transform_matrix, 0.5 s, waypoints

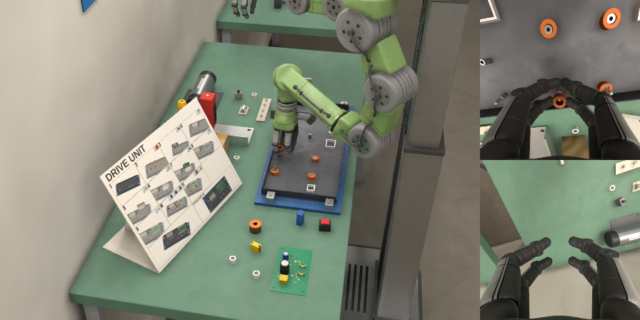R 525 -520 231, 0 0 -100, 26 97 0, 27, tips 18 -21 147, 18 22 147, -18 21 146, -18 -21 146. L 287 59 55, 0 0 -100, 18 98 0, 0, tips 18 8 144, 18 -6 143, -18 -17 147, -18 16 146. Base. Camera 89 1670 1246, 17 -78 -61, -98 -20 -2
right matrix: -0.966 0.260 0.003 0.525 0.260 0.966 0.004 -0.520 -0.002 0.004 -1.000 0.231; gripper: 0.027; thumb: 0.018 -0.021 0.147; index: 0.018 0.022 0.147; middle: -0.018 0.021 0.146; ring: -0.018 -0.021 0.146
left matrix: -0.983 0.181 -0.001 0.287 0.181 0.983 -0.003 0.059 0.000 -0.003 -1.000 0.055; gripper: 0.000; thumb: 0.018 0.008 0.144; index: 0.018 -0.006 0.143; middle: -0.018 -0.017 0.147; ring: -0.018 0.016 0.146
base: 0.000 0.000 0.000

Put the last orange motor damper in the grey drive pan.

right matrix: -0.966 0.260 0.003 0.525 0.260 0.966 0.003 -0.520 -0.002 0.004 -1.000 0.231; thumb: 0.019 -0.021 0.147; index: 0.018 0.023 0.147; middle: -0.018 0.022 0.146; ring: -0.018 -0.022 0.146
left matrix: -0.983 0.181 0.000 0.286 0.181 0.983 -0.003 0.059 0.000 -0.003 -1.000 0.041; gripper: 0.004; thumb: 0.018 0.011 0.145; index: 0.018 -0.008 0.144; middle: -0.018 -0.009 0.144; ring: -0.018 0.009 0.144
